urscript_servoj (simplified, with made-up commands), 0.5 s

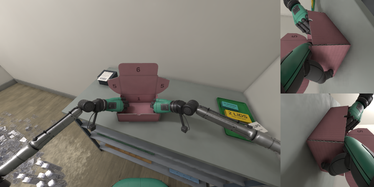R joints 39 53 -61 106 69 -26 -71, 502 -96 31, 68 10 -73, -9 99 5, 4, tips 15 32 125, 23 51 126, 4 52 124, -13 51 122, -28 52 109. L joints 20 43 -33 105 69 -41 -84, 506 120 32, 66 -9 -74, 7 100 -5, 22, tips 15 -31 123, 21 -67 125, 4 -69 125, -12 -69 121, -28 -66 109. Torso joints 295. Base. Head 0 40. Camera 112 0 534, 71 0 -70, 1 -100 0
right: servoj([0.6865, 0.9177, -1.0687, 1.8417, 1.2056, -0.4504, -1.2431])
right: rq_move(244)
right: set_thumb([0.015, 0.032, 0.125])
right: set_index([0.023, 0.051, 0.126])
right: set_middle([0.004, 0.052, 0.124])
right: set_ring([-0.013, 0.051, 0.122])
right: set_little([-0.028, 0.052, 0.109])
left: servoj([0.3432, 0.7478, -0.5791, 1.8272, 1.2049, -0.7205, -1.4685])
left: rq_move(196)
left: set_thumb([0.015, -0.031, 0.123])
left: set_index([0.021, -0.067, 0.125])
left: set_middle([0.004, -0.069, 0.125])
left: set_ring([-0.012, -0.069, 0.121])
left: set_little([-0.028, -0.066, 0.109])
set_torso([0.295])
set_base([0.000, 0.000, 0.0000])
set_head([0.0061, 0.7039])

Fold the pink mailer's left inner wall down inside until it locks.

right: servoj([0.6819, 0.9118, -1.0785, 1.8214, 1.2261, -0.4330, -1.2774])
right: rq_move(255)
right: set_thumb([0.017, 0.054, 0.117])
right: set_index([0.020, 0.040, 0.121])
right: set_middle([0.004, 0.049, 0.123])
right: set_ring([-0.012, 0.048, 0.121])
right: set_little([-0.027, 0.050, 0.109])
left: servoj([0.3212, 0.7386, -0.5874, 1.7922, 1.2353, -0.6666, -1.5634])
left: rq_move(255)
left: set_thumb([0.018, -0.054, 0.115])
left: set_index([0.021, -0.054, 0.121])
left: set_middle([0.004, -0.063, 0.123])
left: set_ring([-0.012, -0.068, 0.121])
set_torso([0.294])
set_base([0.000, 0.000, -0.0002])
set_head([0.0090, 0.7041])
